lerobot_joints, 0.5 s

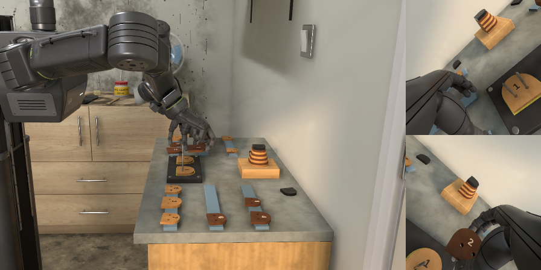R joints 106 32 -119 124 50 -71 106, 473 -75 99, 1 0 -100, 100 -2 1, 44, tips 13 10 105, 20 67 105, 5 67 105, -8 35 47, -18 35 42. L joints 107 35 -130 133 40 -71 116, 432 113 59, 1 1 -100, -100 -5 -1, 68, tips 13 2 105, 20 -79 106, 5 -79 105, -9 -34 53, -18 -33 47. Torso joints 673. Base. Camera 439 -1103 423, 5 96 -27, 100 -4 2
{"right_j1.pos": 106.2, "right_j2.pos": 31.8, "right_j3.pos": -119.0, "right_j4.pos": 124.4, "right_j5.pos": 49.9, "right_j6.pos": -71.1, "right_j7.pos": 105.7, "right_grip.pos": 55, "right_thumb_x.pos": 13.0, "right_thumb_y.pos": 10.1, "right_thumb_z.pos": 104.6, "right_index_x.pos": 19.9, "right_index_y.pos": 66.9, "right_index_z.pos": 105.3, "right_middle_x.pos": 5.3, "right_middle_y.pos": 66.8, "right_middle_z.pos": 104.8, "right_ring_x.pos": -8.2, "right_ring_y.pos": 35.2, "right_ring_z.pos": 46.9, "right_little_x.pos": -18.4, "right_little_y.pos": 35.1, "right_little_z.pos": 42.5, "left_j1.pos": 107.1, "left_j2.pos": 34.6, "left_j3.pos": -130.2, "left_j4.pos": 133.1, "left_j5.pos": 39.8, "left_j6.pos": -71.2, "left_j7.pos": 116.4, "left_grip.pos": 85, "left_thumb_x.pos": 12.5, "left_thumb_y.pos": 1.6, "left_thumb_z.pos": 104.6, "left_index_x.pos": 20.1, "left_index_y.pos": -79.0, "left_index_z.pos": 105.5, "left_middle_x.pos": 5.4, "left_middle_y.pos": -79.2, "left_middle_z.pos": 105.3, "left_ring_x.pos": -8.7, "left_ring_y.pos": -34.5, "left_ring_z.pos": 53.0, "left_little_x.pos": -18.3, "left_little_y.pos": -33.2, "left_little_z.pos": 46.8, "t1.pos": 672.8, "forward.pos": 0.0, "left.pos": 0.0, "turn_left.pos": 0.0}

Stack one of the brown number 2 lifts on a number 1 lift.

{"right_j1.pos": 109.2, "right_j2.pos": 23.8, "right_j3.pos": -123.9, "right_j4.pos": 127.8, "right_j5.pos": 49.9, "right_j6.pos": -71.2, "right_j7.pos": 116.1, "right_grip.pos": 37, "right_thumb_x.pos": 13.8, "right_thumb_y.pos": 22.8, "right_thumb_z.pos": 103.3, "right_index_x.pos": 19.2, "right_index_y.pos": 59.1, "right_index_z.pos": 104.5, "right_middle_x.pos": 5.3, "right_middle_y.pos": 61.7, "right_middle_z.pos": 103.8, "right_ring_x.pos": -8.3, "right_ring_y.pos": 35.4, "right_ring_z.pos": 46.8, "right_little_x.pos": -18.1, "right_little_y.pos": 35.2, "right_little_z.pos": 42.3, "left_j1.pos": 106.8, "left_j2.pos": 44.5, "left_j3.pos": -135.5, "left_j4.pos": 139.9, "left_j5.pos": 33.4, "left_j6.pos": -74.5, "left_j7.pos": 120.6, "left_grip.pos": 84, "left_thumb_x.pos": 12.5, "left_thumb_y.pos": 0.6, "left_thumb_z.pos": 104.6, "left_index_x.pos": 20.1, "left_index_y.pos": -79.0, "left_index_z.pos": 105.5, "left_middle_x.pos": 5.4, "left_middle_y.pos": -79.4, "left_middle_z.pos": 105.3, "left_ring_x.pos": -8.7, "left_ring_y.pos": -34.4, "left_ring_z.pos": 54.4, "left_little_x.pos": -18.3, "left_little_y.pos": -33.1, "left_little_z.pos": 48.8, "t1.pos": 671.6, "forward.pos": -0.1, "left.pos": -0.2, "turn_left.pos": 0.0}
